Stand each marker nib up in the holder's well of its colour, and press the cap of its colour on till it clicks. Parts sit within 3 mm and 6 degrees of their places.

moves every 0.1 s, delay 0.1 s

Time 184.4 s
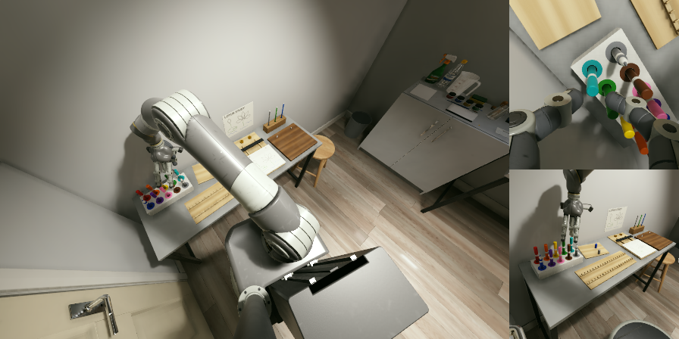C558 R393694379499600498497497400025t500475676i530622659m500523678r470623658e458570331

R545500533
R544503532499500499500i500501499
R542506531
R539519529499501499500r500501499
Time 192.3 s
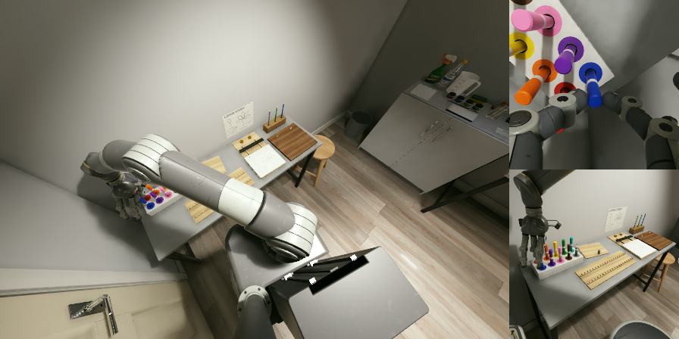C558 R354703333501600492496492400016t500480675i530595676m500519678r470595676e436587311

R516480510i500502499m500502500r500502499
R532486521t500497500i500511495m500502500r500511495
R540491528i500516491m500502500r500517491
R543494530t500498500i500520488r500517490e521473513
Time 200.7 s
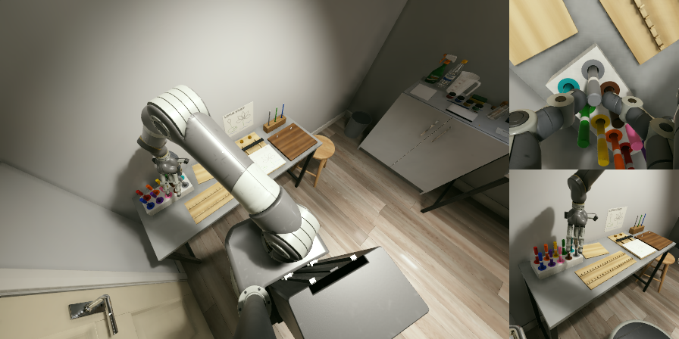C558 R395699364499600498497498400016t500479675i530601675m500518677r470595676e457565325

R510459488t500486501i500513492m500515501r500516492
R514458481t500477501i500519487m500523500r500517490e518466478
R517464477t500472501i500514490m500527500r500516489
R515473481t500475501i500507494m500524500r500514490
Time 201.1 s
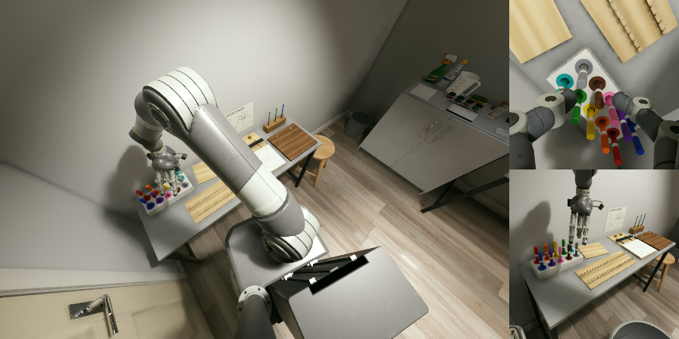C558 R400682357499600498497498400057t500460676i530615666m500540678r470613666e466550317

R511482487t500483500i500505496
R506490493i500506495r500506495
R502495496
R501499498i500505496r500502498
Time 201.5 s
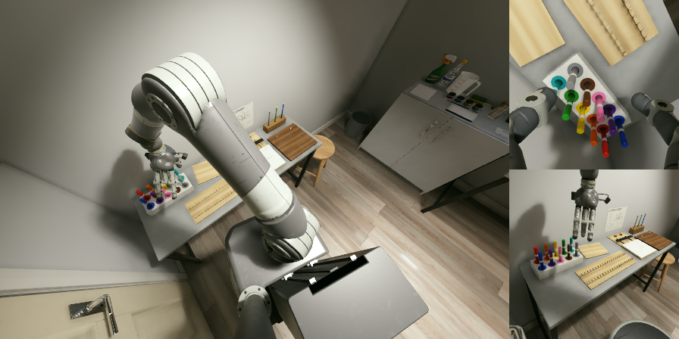C558 R403676353499600498497498400088t500444676i530619662m500555678r470623658e470546313

Ri500505496
R501500500i500505496
hold
hold
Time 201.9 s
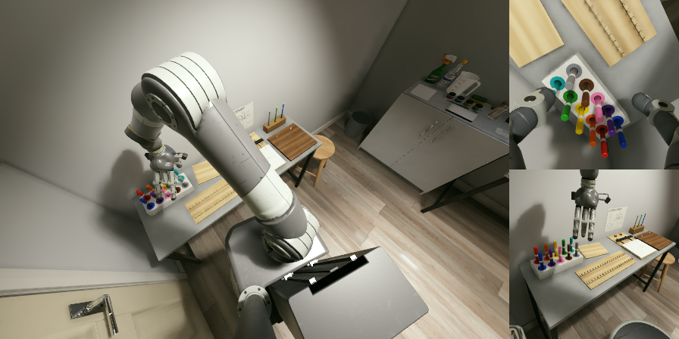C558 R404676353499600498497498400088t500443676i530623658m500555678r470624657e470546313

hold
Ri500501499
hold
hold
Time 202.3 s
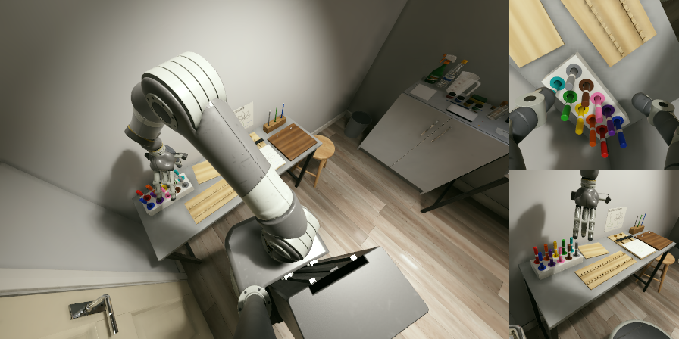C558 R404676353499600498497498400089t500443676i530624657m500555678r470624657e470546313

hold
hold
hold
hold
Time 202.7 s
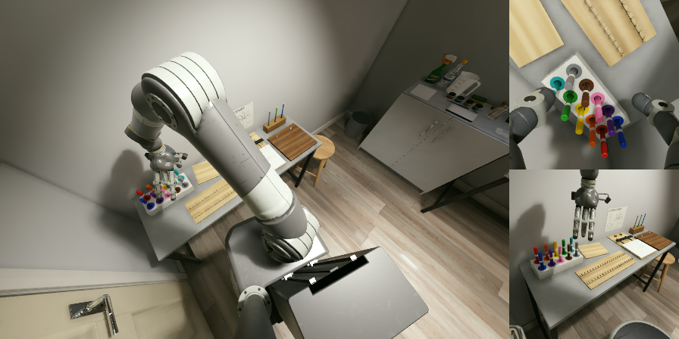C558 R404676353499600498497498400089t500443676i530625657m500555678r470624657e470546313

hold
hold
hold
hold
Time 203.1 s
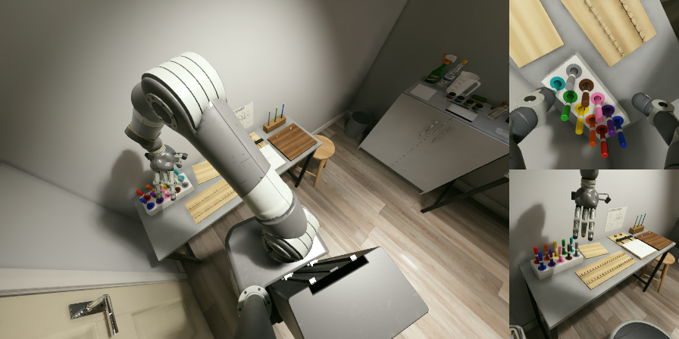C558 R404676353499600498497498400089t500443676i530625657m500555678r470624657e470546313

hold
hold
hold
hold
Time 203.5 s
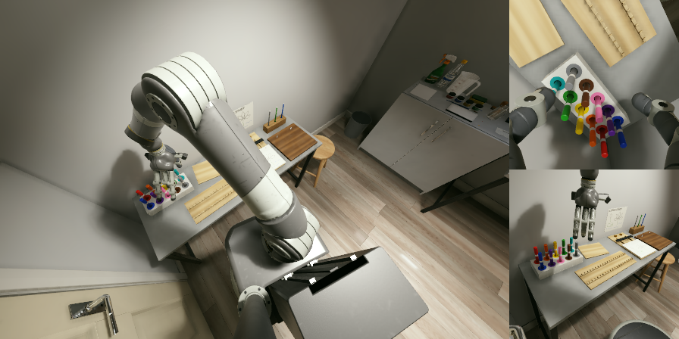C558 R404676353499600498497498400089t500443676i530625657m500555678r470624657e470546313

hold
hold
hold
hold
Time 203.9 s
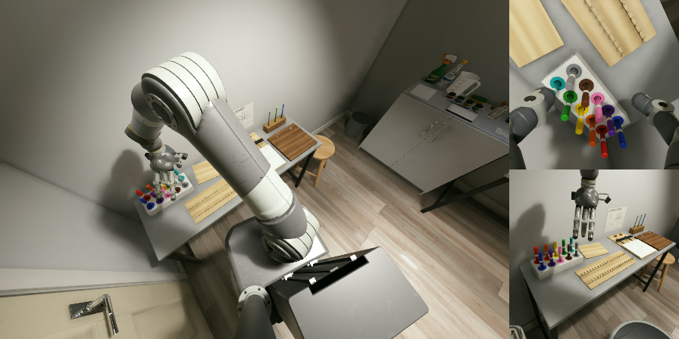C558 R404676353499600498497498400089t500443676i530625657m500555678r470624657e470546313

done
